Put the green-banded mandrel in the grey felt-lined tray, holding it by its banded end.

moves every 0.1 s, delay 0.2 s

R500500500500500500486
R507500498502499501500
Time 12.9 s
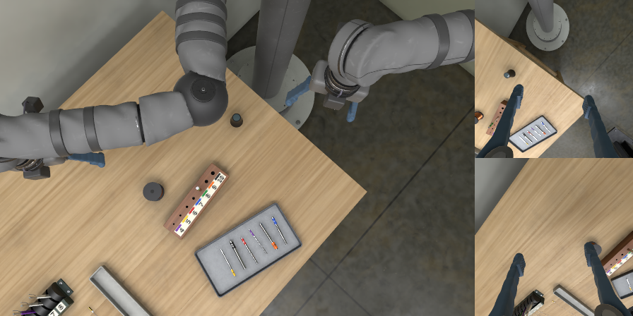C582 R405695272500600500598500518124e483645296 L546684305500600500597500474124e627619326

R517499496504497502472
R531498492508494504500
R542498490511492505463
R550498488513491506500
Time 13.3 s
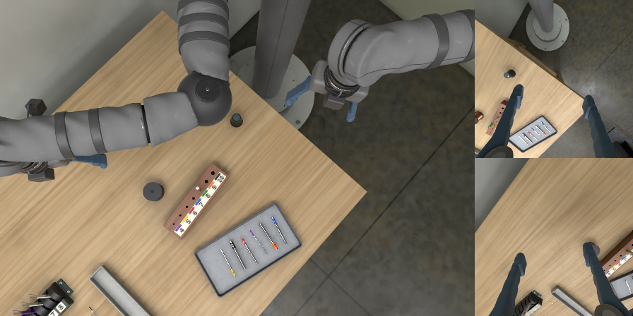C582 R407694272499600502598501520108e485646296 L546684305500600500597500474124e627619326

R556498486515490507486
R560498485516489507500
R563499485517489508486
R563499485517489508500
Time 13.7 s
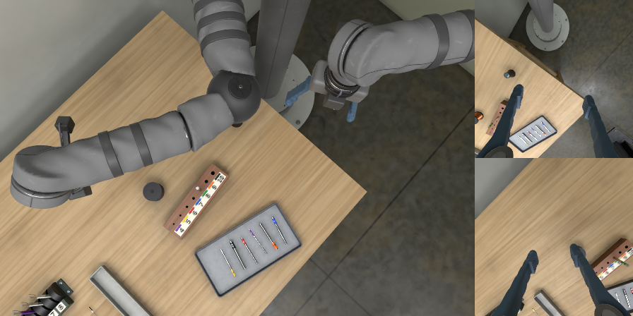C582 R424694268491598516595504530068e498648298 L546684305500600500597500474124e627619326

R563500485517489508500
R550501488513491506500e526491510
R531501493508494503500e517480506
R513500497e509469503
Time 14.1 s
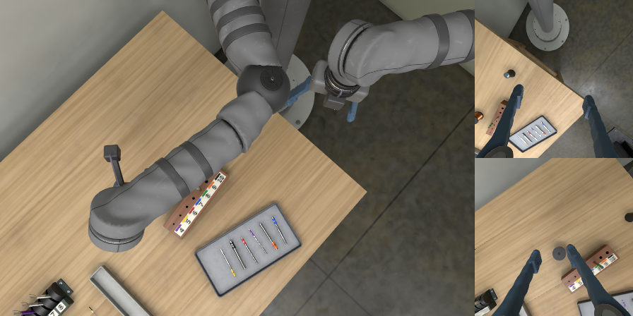C582 R444693263479592532590506543055e511649302 L546684305500600500597500474124e627619326

Re503464502
Re501462502
R501500499500500500500e498462502
Re496462503
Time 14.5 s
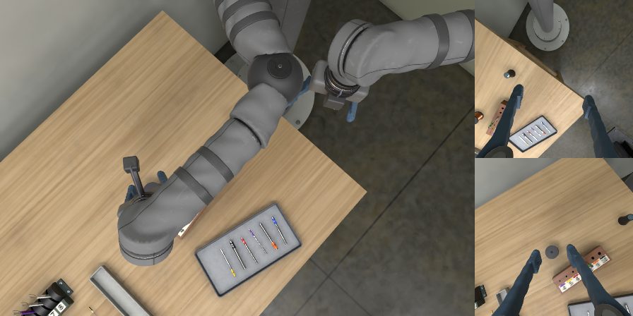C582 R449694262476590536588505546055e516642304 L546684305500600500597500474124e627619326

Re493462503
Re491462503
R505500499501499501486e491466504
R522501495505496503500e499484503
